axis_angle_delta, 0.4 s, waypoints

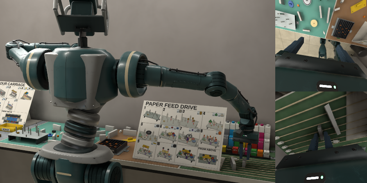R 408 -631 849, 0 0 -100, 8 100 0, 20. L 380 229 1114, 0 0 -100, -1 -100 0, 110. Base. Camera -1216 -680 1408, 93 33 -17, 34 -94 1

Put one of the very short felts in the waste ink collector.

right position: 0.1 0.0 -1.0
base: 0.0 0.0 0.0
